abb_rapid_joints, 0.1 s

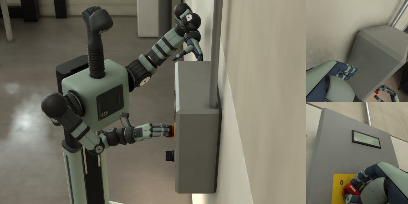R joints 140 29 13 129 -69 41 -42, 509 -46 1257, 45 87 -20, 70 -21 68, 20, tips 12 23 104, 18 54 105, 3 56 105, -10 55 102. L joints 152 46 85 90 66 -35 23, 452 114 1434, 3 -89 -45, -94 -19 30, 81, tips 13 10 103, 18 -89 104, 3 -89 105, -11 -90 102. Torso joints 772. Camera 1573 -1109 2381, -61 57 -56, 69 72 -1
T_ROB_R: MoveAbsJ [140.1,28.6,13.2,128.9,-69.4,40.7,-41.7], vmax, fine, tool0;
T_ROB_R: g_MoveTo 19.9;
T_ROB_R: Set_thumb [12.5,22.9,104.2];
T_ROB_R: Set_index [17.6,54.3,105.3];
T_ROB_R: Set_middle [3.4,56.4,104.9];
T_ROB_R: Set_ring [-10.4,54.7,102.3];
T_ROB_L: MoveAbsJ [151.7,46.2,85.5,90.0,66.3,-34.6,23.4], vmax, fine, tool0;
T_ROB_L: g_MoveTo 80.6;
T_ROB_L: Set_thumb [12.6,10.3,103.3];
T_ROB_L: Set_index [17.8,-89.0,104.3];
T_ROB_L: Set_middle [3.4,-89.5,105.3];
T_ROB_L: Set_ring [-10.6,-90.1,102.1];
Set_torso [772.1];

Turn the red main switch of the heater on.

T_ROB_R: MoveAbsJ [140.3,28.6,13.3,129.0,-68.7,41.1,-39.8], vmax, fine, tool0;
T_ROB_R: g_MoveTo 12.8;
T_ROB_R: Set_thumb [12.5,26.2,104.2];
T_ROB_R: Set_index [17.6,49.4,105.4];
T_ROB_R: Set_middle [3.4,52.4,104.9];
T_ROB_R: Set_ring [-10.4,49.7,102.3];
